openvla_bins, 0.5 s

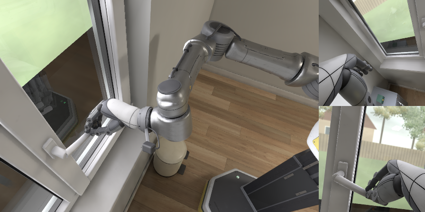R -180 67 549, -71 52 47, -63 -77 -11, 0, tips 18 48 134, 25 60 136, 6 48 131, -11 49 131. L 138 261 225, -8 58 81, 93 -26 28, 104, tips 9 10 133, 25 -112 135, 6 -113 135, -11 -113 131. Camera 1822, 8 -58 -81

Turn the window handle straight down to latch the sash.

118 157 135 60 100 141 0 128 128 128 128 128 128 128 128 128 128 128 128 129 126 128 128 128 128 255 128 128 128 128 128 128 128 128 128 128 128 128
